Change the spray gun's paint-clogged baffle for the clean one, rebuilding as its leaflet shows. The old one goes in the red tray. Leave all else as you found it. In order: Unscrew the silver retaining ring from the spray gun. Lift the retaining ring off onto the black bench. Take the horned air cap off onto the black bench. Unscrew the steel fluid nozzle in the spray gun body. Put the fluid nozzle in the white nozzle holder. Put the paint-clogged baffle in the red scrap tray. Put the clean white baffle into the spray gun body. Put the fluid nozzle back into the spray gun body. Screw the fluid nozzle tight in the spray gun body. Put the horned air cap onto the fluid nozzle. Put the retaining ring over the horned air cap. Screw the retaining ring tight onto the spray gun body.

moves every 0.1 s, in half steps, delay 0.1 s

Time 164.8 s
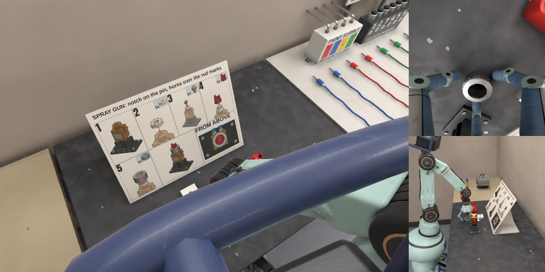C555 R517691307500600500441500581062t500462640i534520641m466519640e560565265

Ri496498494m505498494
Ri496498496m504497497
Rt500501499i496498498m504497499
Rt500501498i496498499m504498499
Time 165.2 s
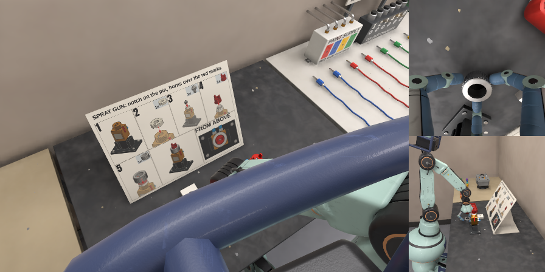C555 R517691307500600500441499581050t500467635i528516634m472516633e560565265

Rt500502498i501500500m499501500
Rt500503499
Rt500502501i494497497m507497497
Rt500508498i484491491m516491491
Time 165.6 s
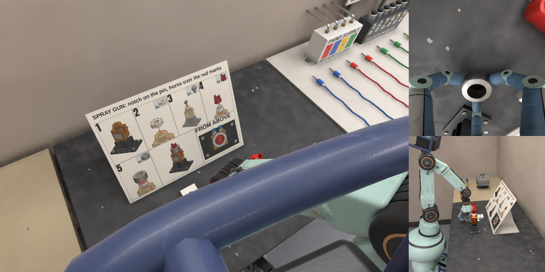C555 R517691307500600500441499581048t500468633i528516633m472516633e560565265

Rt500515494i477487485m522487486
Rt500517492i477488485m522488486
R500494500i478489487
R500482500
